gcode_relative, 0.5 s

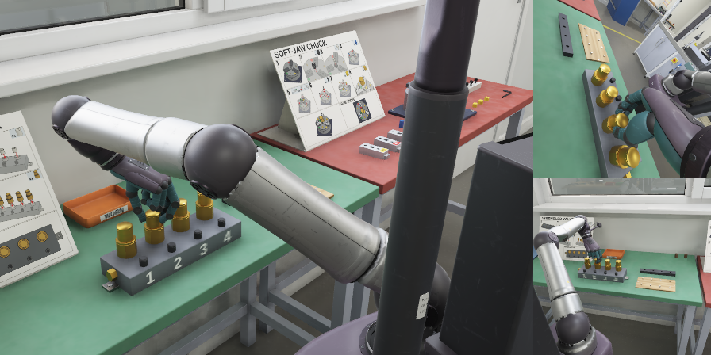R 507 243 98, 0 -2 -100, -44 -90 2, 21, tips 14 28 125, 24 63 125, 6 64 125, -10 43 56, -22 42 51. Base. Camera -397 541 644, 77 -47 -44, -51 -86 2

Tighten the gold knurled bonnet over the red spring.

G91 G1 X-0.1 Y0.3 Z-0.2 A0.6 B0.4 C40.7 S33.7
M100 (thumb) -2.5 -19.4 3.7
M100 (index) 1.5 16.1 2.9
M100 (middle) 0.0 9.8 1.2
M100 (ring) 0.1 -1.2 2.1
M100 (little) -0.4 -1.0 2.1
